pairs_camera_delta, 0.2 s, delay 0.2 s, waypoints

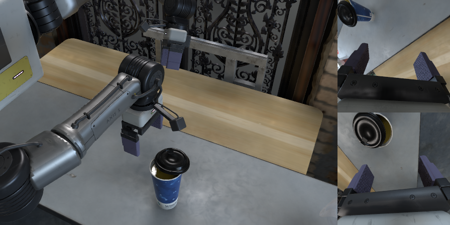R -59 54 880, -1 76 65, -48 57 -67, 94. L 3 -149 1133, -17 97 18, -18 -21 96, 94. Base. Camera 919, -1 -74 -67

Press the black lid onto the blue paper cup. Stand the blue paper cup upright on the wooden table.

R: position x=+14 y=-2 z=+12 rotation rx=-1.5 ry=+0.7 rz=+1.3 | L: position x=-20 y=+36 z=-11 rotation rx=-11.1 ry=-14.6 rz=-3.1 | base forward=+0 left=-1 turn_left=+0.0
